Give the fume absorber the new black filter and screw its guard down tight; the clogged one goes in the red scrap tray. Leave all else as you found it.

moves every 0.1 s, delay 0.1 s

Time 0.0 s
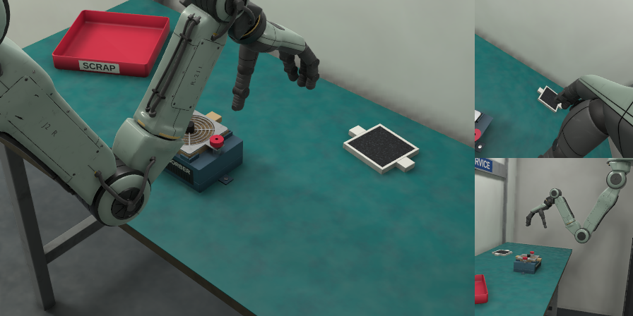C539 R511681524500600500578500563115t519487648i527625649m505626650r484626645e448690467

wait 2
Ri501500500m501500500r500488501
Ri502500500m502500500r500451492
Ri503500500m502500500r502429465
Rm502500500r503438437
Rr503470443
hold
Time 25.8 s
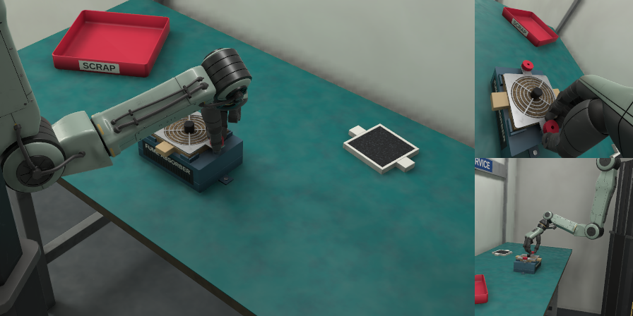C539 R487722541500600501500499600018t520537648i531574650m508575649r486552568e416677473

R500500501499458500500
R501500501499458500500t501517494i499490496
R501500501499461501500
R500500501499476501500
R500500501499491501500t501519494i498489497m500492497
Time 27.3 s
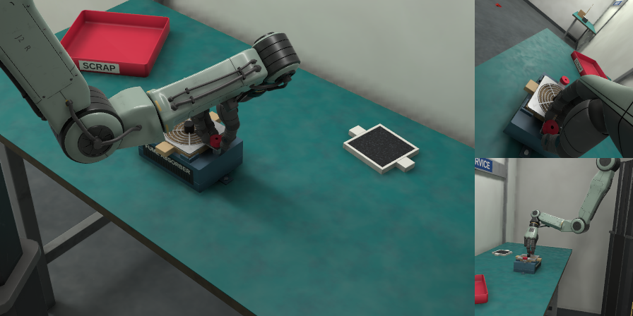C539 R488722541500600500431500573022t520535648i532577650m508577650r486552568e437672484

R499500500500536500500t500496500
R498500499500541500500r500499501
R498500499500541500500m500501500r500498505
R499500499500541499500m500501500r500499506
R500500500500540499500i499500499r500499506
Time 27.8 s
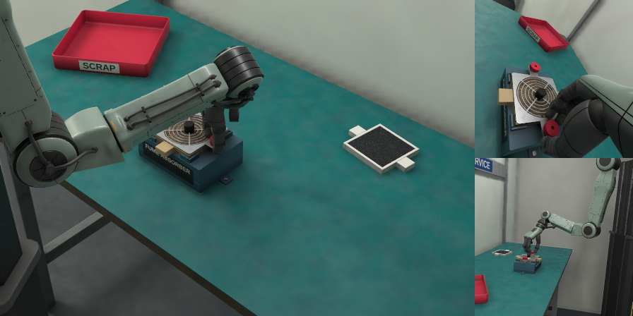C539 R487722541499600500494500600030t519531648i532581650m508581650r486550571e421677475

R499500500500537499500r500499506
R499500500500533499500t500499501i499501500r500498505
R499500500500531499500r500499504
R500500501500530499500
R500500501500528499500
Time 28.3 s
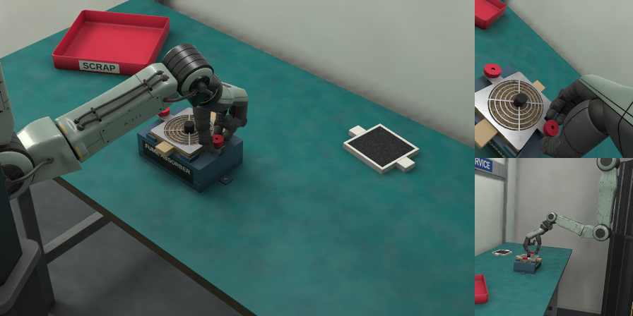C539 R487722541499600500551501586032t519530649i531582650m508581650r486549578e405678467

R499501500500527499500r500500501
R500500500500527500500
R500500500500527500500
R500500501500527500500
R499501501500528500500
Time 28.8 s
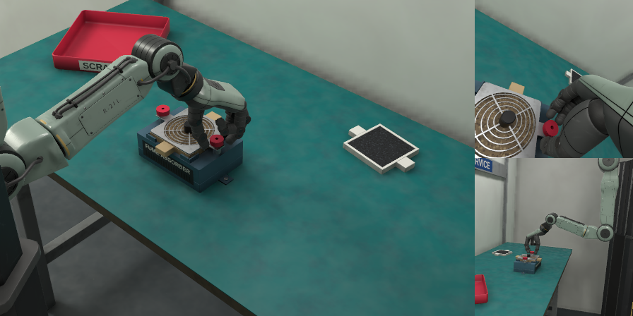C539 R487722541499600500590500544032t519530649i531582650m508581650r486549580e402678464

R499500501500529500500
R500500501499530500500
R501500501499533500500
R500500501500536500500
R500500501500538501500
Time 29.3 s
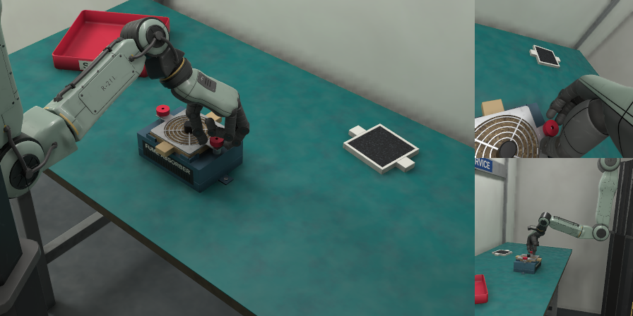C539 R487722541500600501599500486032t519530649i531582650m508581650r486549580e407678469

R500500501499540501500
R500500501499541501500
R500500501499538501500
R500500501499523501500
hold
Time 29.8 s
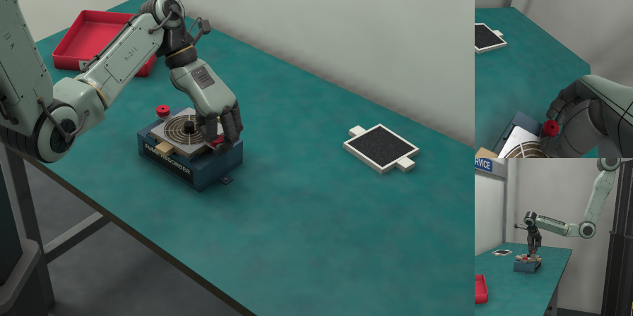C539 R487722542501600500566500425032t519530649i531582650m508581650r486549580e418676487

R500500499
hold
Rt500503500i500498500m500498500
R500501500500499501500t500506500i500495500m500495500
R500501500500497501500t500506500i500495500
